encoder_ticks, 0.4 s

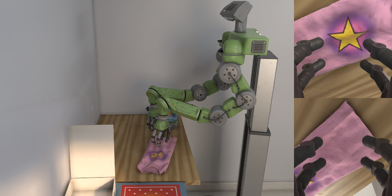R joints -22 7 47 46 135 132 -78, 508 -8 99, -9 2 -100, -60 -80 4, 56, tips 18 -36 147, 18 36 147, -18 36 146, -18 -36 147. L joints -1 -33 70 69 45 -126 -69, 443 189 111, 8 0 -100, 42 91 3, 56, tips 19 36 147, 18 -36 147, -18 -36 147, -18 36 147. Torso joints 782. Base. Camera 169 1644 910, 22 -92 -33, -97 -23 -1
1795,2130,2582,2572,3584,3549,1159,56,18,-36,147,18,36,147,-18,36,146,-18,-36,147,2033,1667,2849,2831,2555,614,1265,56,19,36,147,18,-36,147,-18,-36,147,-18,36,147,782,0,0,2048

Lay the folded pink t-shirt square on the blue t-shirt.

1791,2112,2602,2564,3598,3536,1053,57,18,-36,147,18,37,147,-18,36,147,-18,-36,147,1973,1608,2865,2854,2524,653,1450,57,19,36,147,18,-36,147,-18,-36,147,-18,36,147,783,0,0,2048
